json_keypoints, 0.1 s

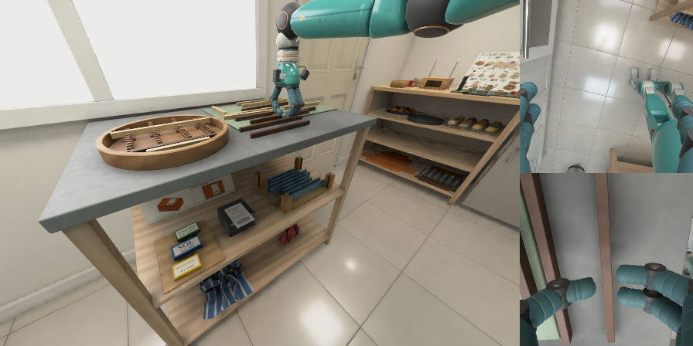R 515 -530 48, 0 0 -100, -98 20 0, 17, tips 0 -18 130, 12 17 131, -12 17 131. L 320 403 312, 0 -1 -100, 0 -100 1, 126, tips 0 75 145, 12 -74 147, -12 -74 147. Base. Head -46 33. Camera 170 -64 195, 59 -61 -54, -72 -70 0
{"right": {"points": [514.8, -530.3, 167.9, 533.2, -534.1, 47.9, 496.5, -526.7, 47.9], "thumb": [0.0, -17.8, 129.5], "index": [11.5, 16.7, 130.7], "middle": [-11.5, 16.9, 131.2]}, "left": {"points": [320.6, 403.7, 432.5, 320.6, 329.8, 313.0, 320.3, 475.9, 312.0], "thumb": [0.0, 75.1, 145.4], "index": [11.5, -74.1, 146.5], "middle": [-11.5, -74.1, 146.5]}, "base": [0.0, 0.0, 0.000], "head": [-0.800, 0.567]}

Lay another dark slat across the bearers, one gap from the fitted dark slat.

{"right": {"points": [514.8, -530.3, 147.9, 533.1, -534.1, 27.9, 496.6, -526.7, 27.9], "thumb": [0.0, -17.2, 129.5], "index": [11.5, 17.1, 130.7], "middle": [-11.5, 17.0, 131.1]}, "left": {"points": [320.8, 403.6, 432.4, 320.7, 329.7, 312.9, 320.4, 475.8, 311.9]}, "head": [-0.799, 0.567]}
